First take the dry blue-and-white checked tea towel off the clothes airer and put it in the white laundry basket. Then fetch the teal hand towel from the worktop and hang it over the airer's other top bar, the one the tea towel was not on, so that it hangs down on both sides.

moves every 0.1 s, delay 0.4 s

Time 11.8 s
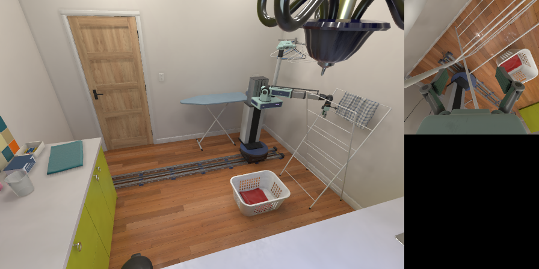C531 R868752780501600497462498407096e846697794

hold
R502492497498499498500
R504479493496496495500
R506461489493493491500
R508446485490491488496
R510435483488490486500
R510431482487489485494
R510429483486489485500
R509428484486490484497
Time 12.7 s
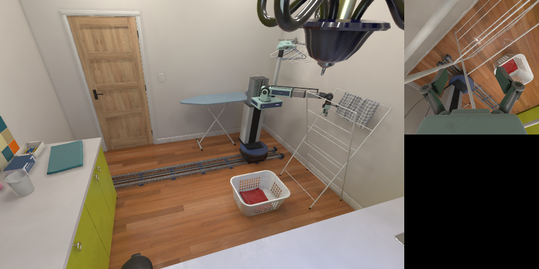C531 R869744778508599492467495406096e844692795

R509428485486490484500
R510428487487490485497
R512428488488490485500
R514428489489491485496
R518429490490491484500
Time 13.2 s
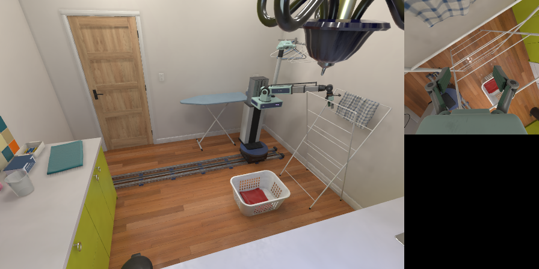C531 R874712770534591476480482404087e834667797

R523430490493491484494
R532435489497491484500
R541441487502490485494
R550449485507489486500
R556456482511487489495
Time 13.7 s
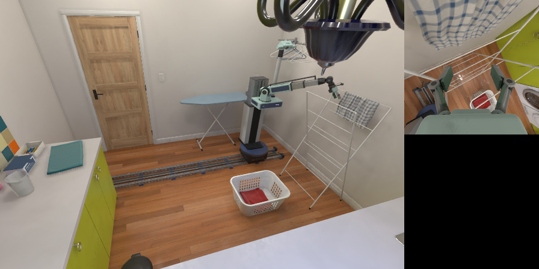C531 R880683766556577470488471405073e829648796

R556459479512485491500
R551458475511483492500
R540459476508484494500
R527464480505486495500
R515474487502491497500
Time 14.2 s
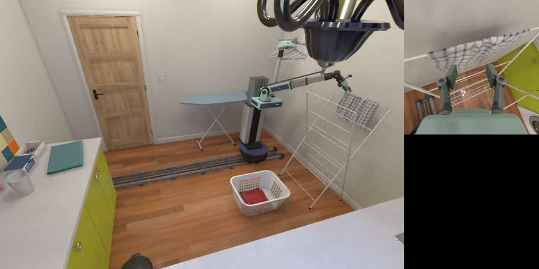C531 R898663761571568484497480402062e837636785

hold
R502495498500498499500
hold
hold
hold
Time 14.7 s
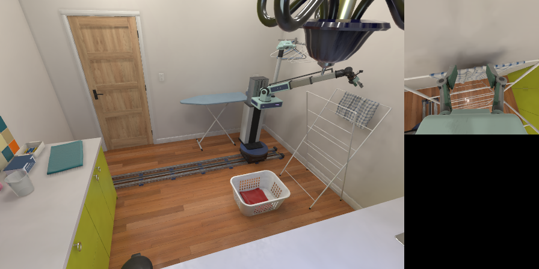C531 R912648753577564505516489402062e850623764

R508511499499502500500
R516522499498503499500
R525534498497504499500
R529539498496505499500
R530542498495506499500
R529542498495506499500
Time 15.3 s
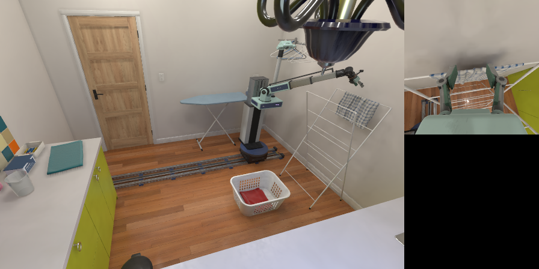C531 R913650752577563504515488402062e852625764

R523537498496505499500
R516530498497504499500
R507523498
R501517497
R496514498
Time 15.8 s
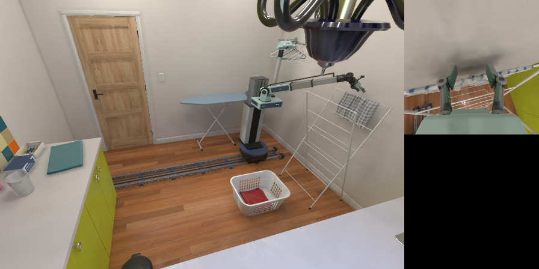C531 R923664752578562496509483402062e860638767

R493512498
R494508498
hold
R498502499500500500497
hold
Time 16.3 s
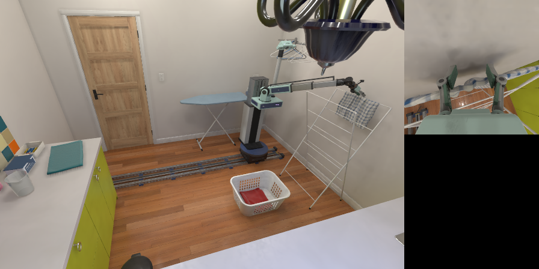C531 R927675751579561492505481402062e862648769

hold
hold
hold
R498501499499500500490
R498501499499500500490
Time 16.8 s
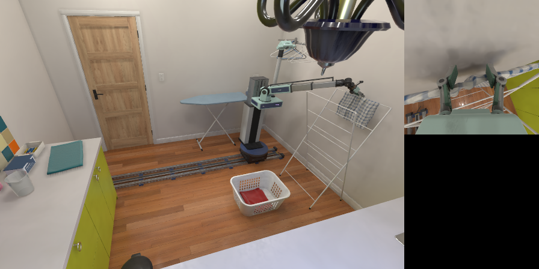C531 R926676751579561492505481402059e861649769

R498501499500500501490
R497500499500500501490
R497500499500500501490
R497500499500500500490
R497500499500500500490
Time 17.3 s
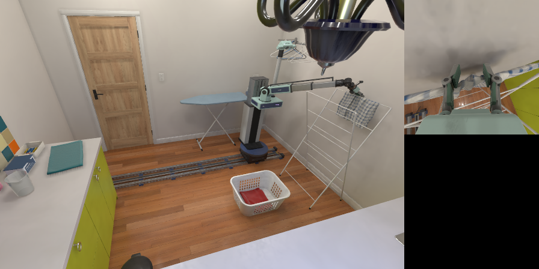C531 R926676751579561492505480402049e861649769

R497500499500500500490
R497500499500500500490
R497500499500500500490
R497500499500500500491
R498500499500500501495
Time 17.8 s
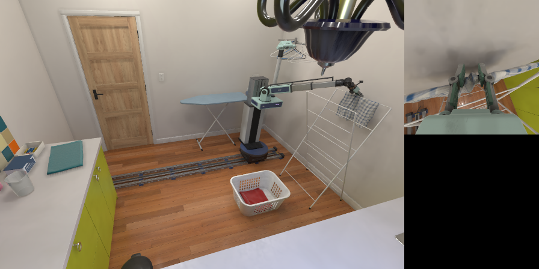C531 R925675751579561492505480402026e861648769

R498501499500500501495
R498499499500500501495
R500491499
R501481499
R502470499
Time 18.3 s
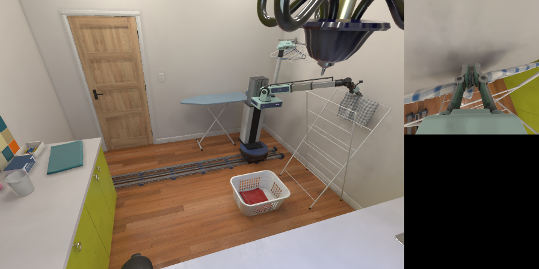C531 R925675751579561492505480402010e860648769

R502463500
R499453499
R496444498
R491435497
R489431497
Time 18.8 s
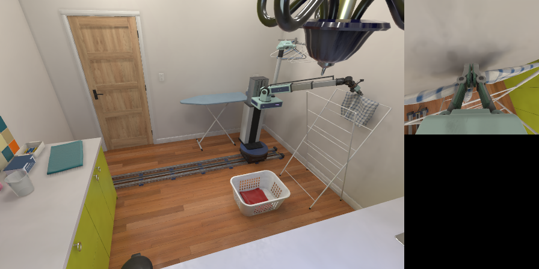C531 R925669750578561492505480402003e861641769

R488429497
R486429497500500499500
R483430495501501499500
R479431494502501498500
R475433493503502497500
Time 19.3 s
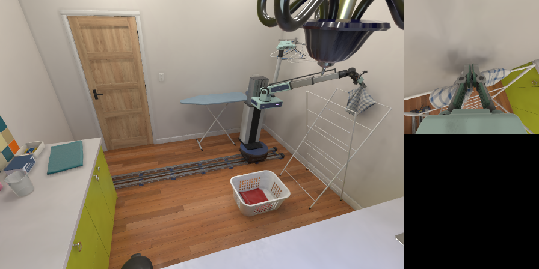C531 R923648749578562492505481402003e860623767

R470435491503503497500
R465439490504504496500
R460442488506505495500
R455445487507505494500
R452448486508506494500
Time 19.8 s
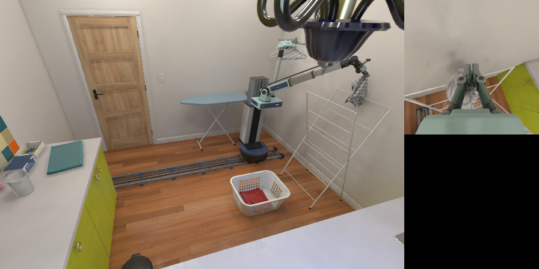C531 R915616747580560492503483402003e851593764

R450451485508506493500
R452454486508506494500
R459462488506505494500
R469470491505504496500
R482483495
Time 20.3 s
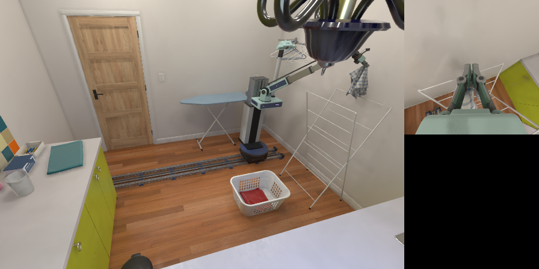C531 R899595742583556491496490401003e837578761

hold
hold
hold
R500500500
B500497500
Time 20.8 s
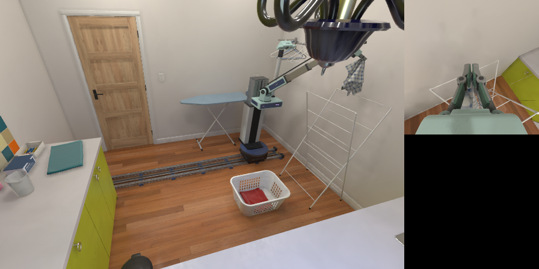C531 R883579737586550490488500401003e821567757

B500491500
B500482500
B500473500
B500465500
B500458500
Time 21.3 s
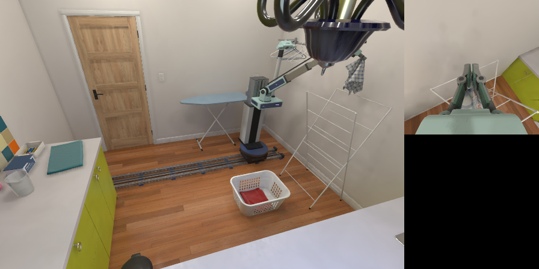C531 R883579737586550490488500401003e821567757

B500451500
B500445500
B500441499
B501437499
B501434500
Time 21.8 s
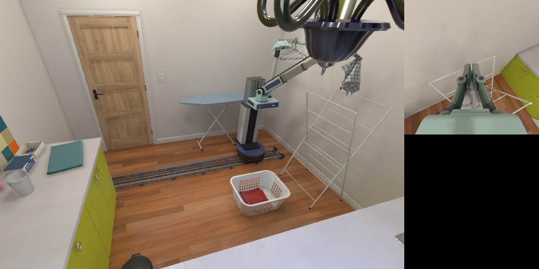C531 R865579732586550490488500401003e801567750

B500431500
B500430500
B500430500
B500432500
B501434500
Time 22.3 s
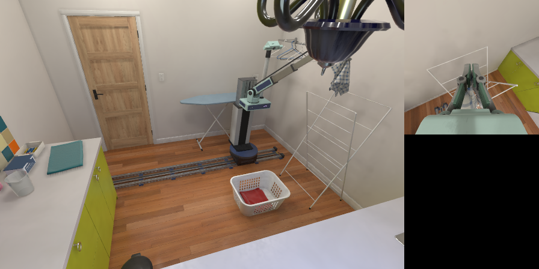C531 R832579721586550490488500401003e767567740

B501437500
B500442499
B500447499
B500453500
B500459500
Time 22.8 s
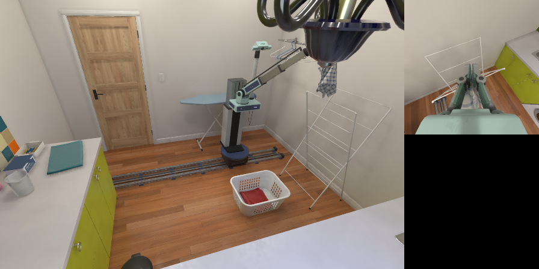C531 R796579711586550490488500401003e731567729

B500467500
B500475500
B500483500
B500491500
hold
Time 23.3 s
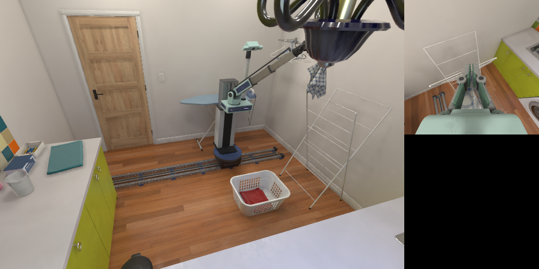C531 R770579703586550490488500401003e707567722

hold
hold
hold
hold
hold
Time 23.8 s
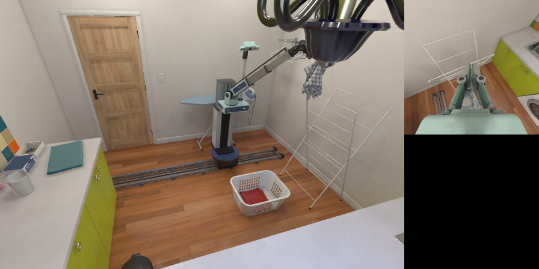C531 R764579701586550490488500401003e702567721

hold
R490510494500502501500
R479522486500505501500
R466536478501508502500
R458545472501510502500
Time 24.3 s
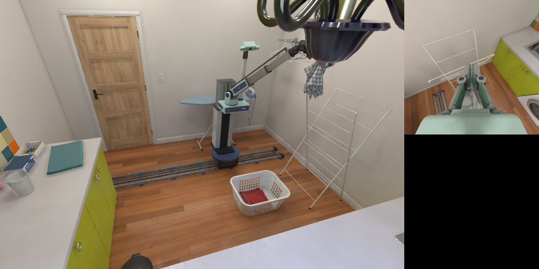C531 R764579701586550490488500401003e703567721

R453550470501510503500
R452552469501511503500
R453554470501511503500
R455556471501510503500
R457559473500509503500
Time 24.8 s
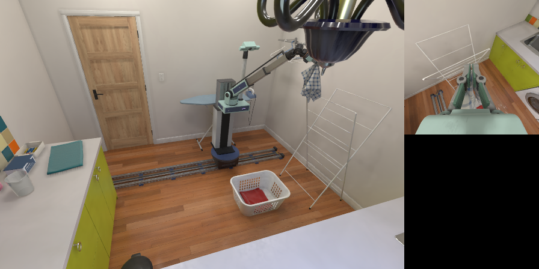C531 R754591694583552483480500402003e692579718

R460562475500508503500
R462564477500508502500
R465567480501508502500
R467568481501507502500
R469569482501506502500
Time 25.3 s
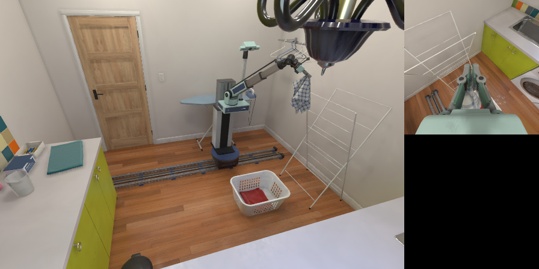C531 R737611683579555473467501405003e680595715

R470570483501506501500
R471570485500505501500
R473571486500505501500
R474571487500505501500
R475572487501505501500
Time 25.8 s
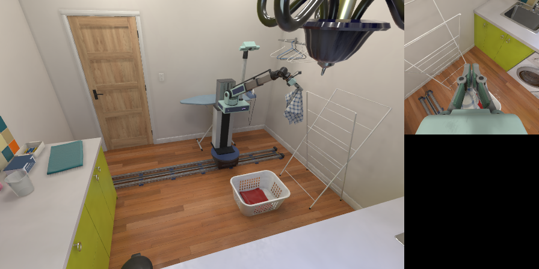C531 R721642673574558465457500410003e667624711

R475572488501504501500
R475573488501504501500
R476573488500504501500
R476573488500504501500
R476572488500504502500
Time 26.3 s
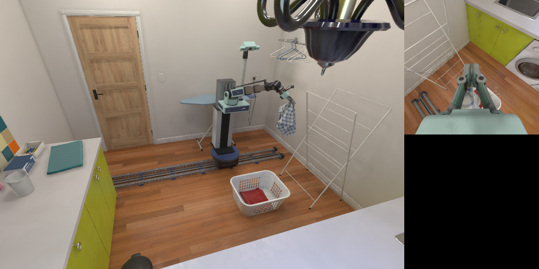C531 R710672667571558461451501413003e658650710

R476572488501504502500
R476573488501504501500
R477573489501504501500
R477574489501504501500
R478573489501504502500
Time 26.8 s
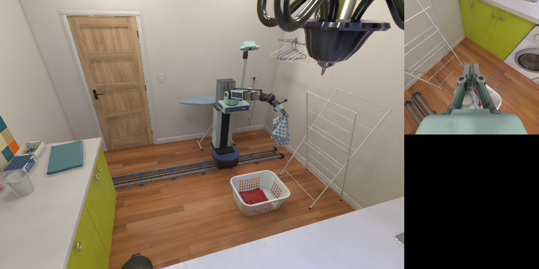C531 R701699662569559458447500415003e652671708

R479574489501504501500
R481574490501504502500
R482575491501504502500
R483575491501504502500
R485575492501504502500
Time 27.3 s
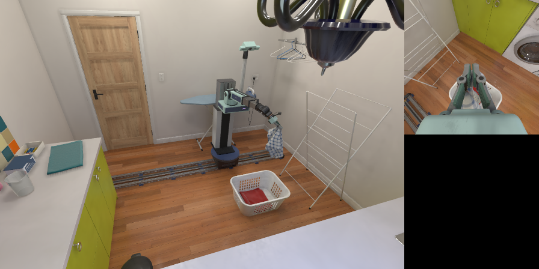C531 R691732656565561454442501418003e645701706

R486576492
R488576493501503502500
R490577494501503502500
R492577495502503502500
R495577496502503502500
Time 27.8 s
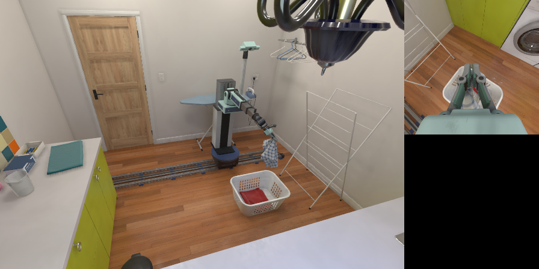C531 R684763652562562452438500421003e641727703

R497577497502503502500
R499577497502503502500
R500577498502502503500
R501576498502502503500
R501572498502502502500
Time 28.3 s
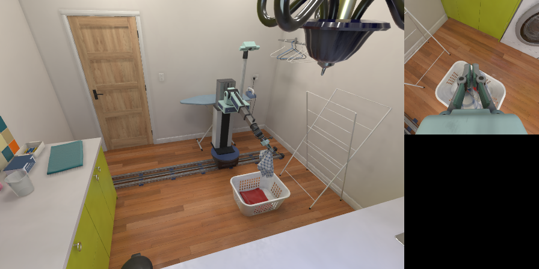C531 R681792650559564451435500424003e640749701

R500558499502502502500
R499542499
R499524500
hold
R500503500
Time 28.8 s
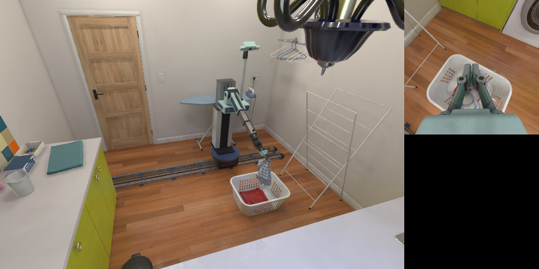C531 R681827649555567450433500426003e643779698

hold
hold
R500513500
R500528500501501501500
R500546500
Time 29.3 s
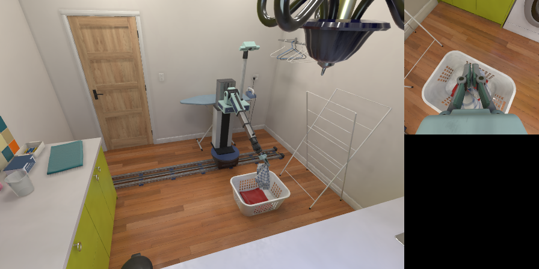C531 R681835649554568451432500426003e643784698

R500558500502501501500
R500564500501501502500
R500568500502501502500
R500568500502501502500
R500568500502501502500
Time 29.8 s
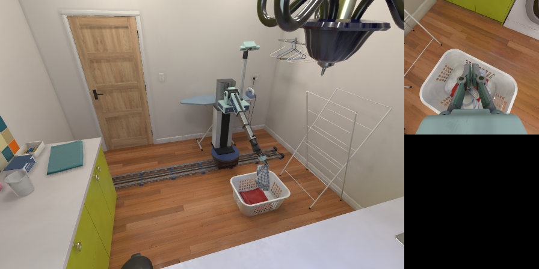C531 R681845649553569451432500427003e644795697

R500568501502501502500
R500568501502501502500
R499568500
R499568501502501502500
R499568500502502502500
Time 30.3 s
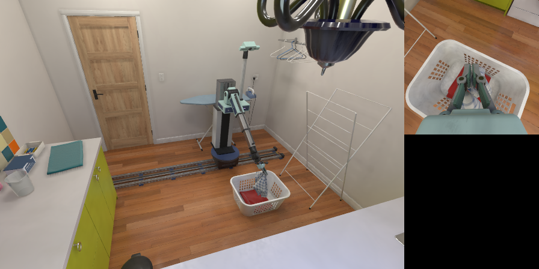C531 R681872649551571452431500428003e646820695

R500568501
R500568501502501502500
R500568500502501502500
R500567500502501502500
R500564500502501502500
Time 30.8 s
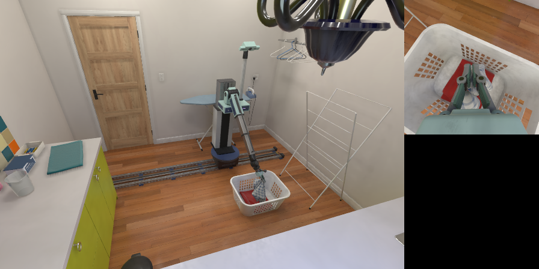C531 R681901649548574453430500429003e647845693

R499554501
R499542501501501501527
R499526500
R500514501500500501540
R500504500500500500540
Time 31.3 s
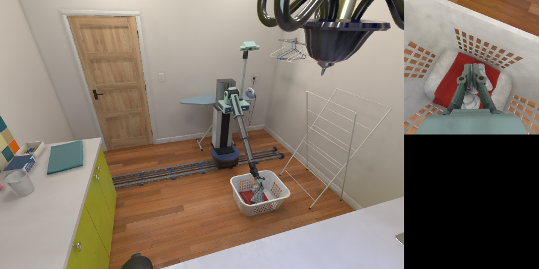C531 R681928649546576454429500430003e649869691

R500500500500500500524
hold
hold
hold
hold
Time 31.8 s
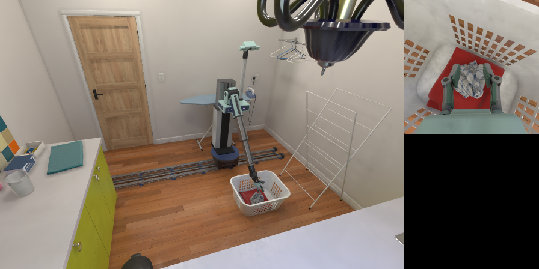C531 R681937649545576454428500430057e649875691

R491491496499503500500
R479481492498505501500
R464467488496509501500
R452458485495512502500
R444451484494515502500
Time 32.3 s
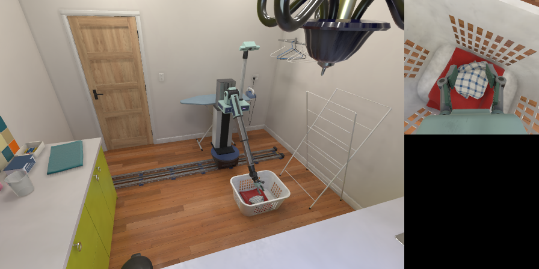C531 R681937649545576454428500430060e649875691

R440447484494516502503
R440445485493516503500
R439444486493516503500
R439444489493516504500
R439444491493517504500
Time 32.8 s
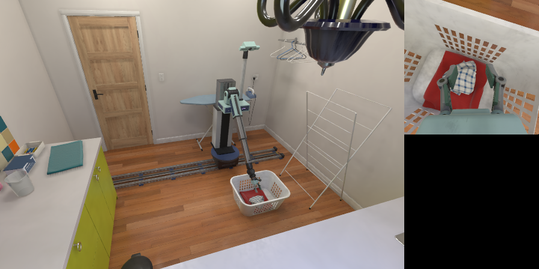C531 R666924644537574445420495440060e640864692

R439443492493517505500
R440442493494517505500
R440441495494517505503
R441441497494517505500
R440440498494518506500
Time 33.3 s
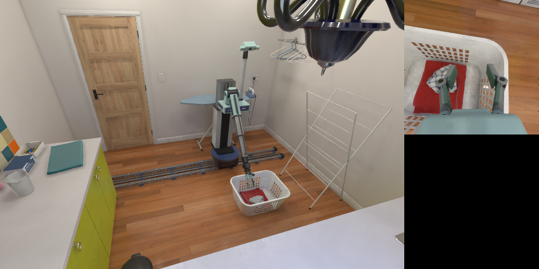C531 R639899638518569430408486463063e624840696

R441441500495518506500
R441440501495518506500
R441440502496518506503
R441440503496518505500
R441440504496519505500
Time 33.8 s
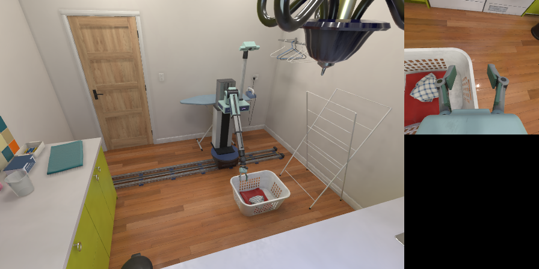C531 R616877636498564423404478485066e615825698

R441441505497519505500
R441441505498519504500
R441441505498518504500
R441442506499518503503
R441442506499518502500
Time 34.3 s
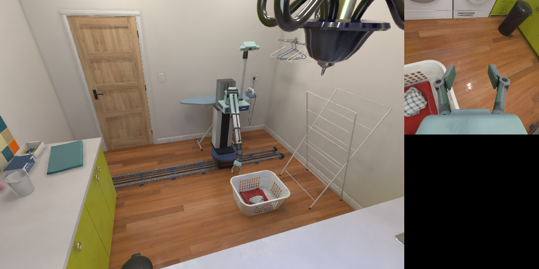C531 R589850636471558424405471514069e604800700

R440442506499518501504
R440443506499518500500
R439444506499518499500
R439444506499517498500
R438445506499516497500
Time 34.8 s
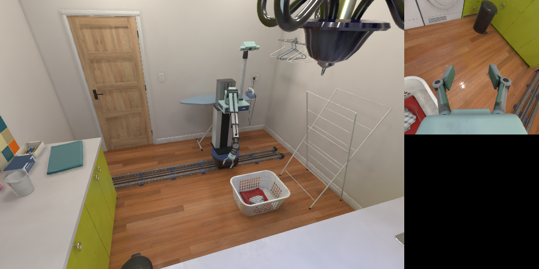C531 R567828638451555432413467536072e595784698

R438445506499515496503
R438446506499514496500
R438446507498513495500
R438446508497513495500
R438446508497512495500
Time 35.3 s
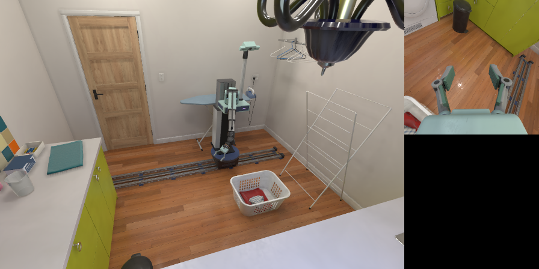C531 R542804640438556445423470557073e580763694

R438447509496511495500
R438447510496510495500
R438447512495510495503
R439447513495509495500
R439447514494508496500
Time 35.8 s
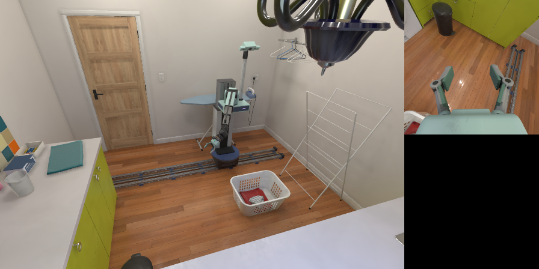C531 R514780643432560457434478572076e556738691

R439446516494508496500
R440446518493507497500
R441447520493507497500
R444449520493506497500
R453457518494505498500
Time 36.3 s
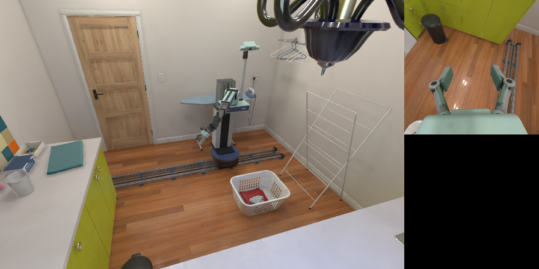C531 R488758648432562462443488581079e534718693

R465466514496504499500
R477478510
R485486506498502500500
R492493504
hold
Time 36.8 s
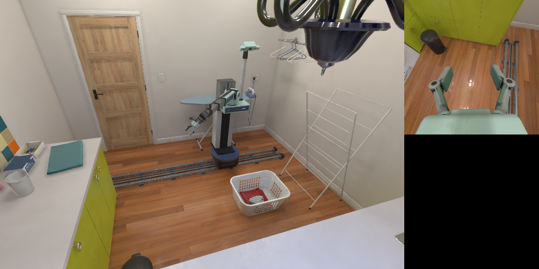C531 R465737655432562462450498587079e516701699

hold
hold
hold
hold
B500496500
